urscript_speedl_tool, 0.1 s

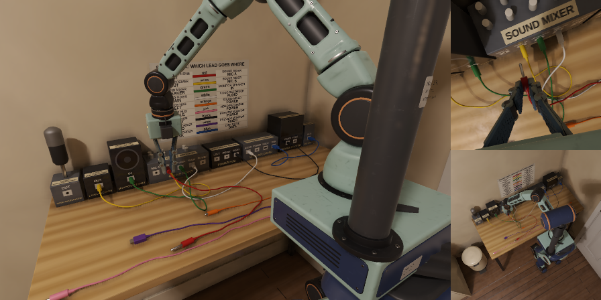R -196 340 732, -6 99 16, 93 0 37, 14. Base. Camera 437, -1 36 93, 100 2 0

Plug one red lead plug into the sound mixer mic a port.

speedl(in_tool([0.022, -0.102, 0.102, 0.04, -0.05, -0.26]), a=5)
rq_move(242)
set_base([0.000, 0.000, 0.00])
